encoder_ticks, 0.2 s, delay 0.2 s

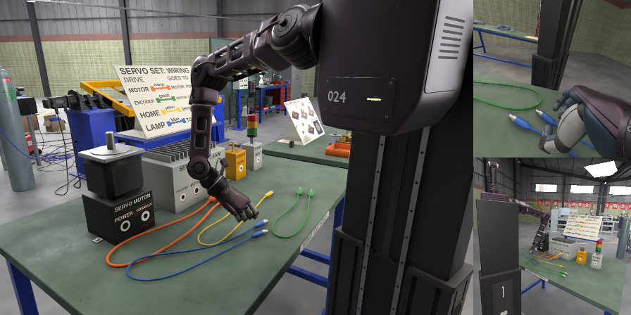R joints 28 81 -102 97 121 -48 -108, 57 -345 61, -48 -8 -87, -16 99 0, 17, tips 14 19 90, 14 60 92, 6 37 62, -8 34 55, -18 33 50. Torso joints 869. Base. Camera 527 257 471, -56 -78 -29, -81 58 -1
2366,2973,884,3147,3429,1500,822,17,14,19,90,14,60,92,6,37,62,-8,34,55,-18,33,50,869,0,0,2048

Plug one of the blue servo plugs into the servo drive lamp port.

2334,2965,878,3125,3462,1527,778,16,14,19,90,14,60,92,6,36,62,-8,34,55,-18,33,51,869,0,0,2048
